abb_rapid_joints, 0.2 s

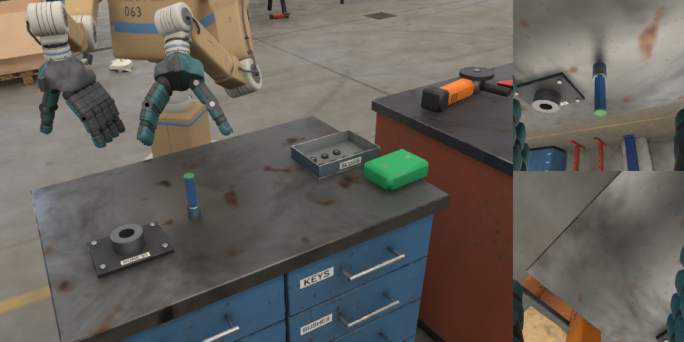R joints 67 -12 52 5 -113 -61, 619 53 1052, 0 0 -100, 0 100 0, 156, tips 0 -96 181, 43 93 184, 14 93 184, -14 93 184, -43 93 184. L joints 27 21 114 5 -109 -59, 594 339 1061, 51 22 -83, -40 91 0, 156, tips 0 97 180, 43 -93 183, 14 -93 183, -14 -93 183, -43 -93 183. Torso joints 603. Camera 1519 835 1514, -82 -29 -49, -30 95 -6
T_ROB_R: MoveAbsJ [67.4,-12.3,51.8,4.6,-113.4,-60.9], vmax, fine, tool0;
T_ROB_R: g_MoveTo 156.4;
T_ROB_R: Set_thumb [0.0,-95.8,180.6];
T_ROB_R: Set_index [42.7,92.9,183.7];
T_ROB_R: Set_middle [14.2,92.9,183.7];
T_ROB_R: Set_ring [-14.2,92.9,183.7];
T_ROB_R: Set_little [-42.7,92.9,183.7];
T_ROB_L: MoveAbsJ [27.1,20.7,113.5,5.4,-109.2,-58.8], vmax, fine, tool0;
T_ROB_L: g_MoveTo 156.4;
T_ROB_L: Set_thumb [0.0,96.5,180.3];
T_ROB_L: Set_index [42.7,-93.3,183.5];
T_ROB_L: Set_middle [14.2,-93.3,183.5];
T_ROB_L: Set_ring [-14.2,-93.3,183.5];
T_ROB_L: Set_little [-42.7,-93.3,183.5];
Set_torso [603.3];

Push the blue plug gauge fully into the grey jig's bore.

T_ROB_R: MoveAbsJ [67.8,-12.2,52.1,4.8,-114.0,-60.8], vmax, fine, tool0;
T_ROB_L: MoveAbsJ [27.5,21.1,113.8,5.9,-109.9,-58.5], vmax, fine, tool0;
Set_torso [579.2];
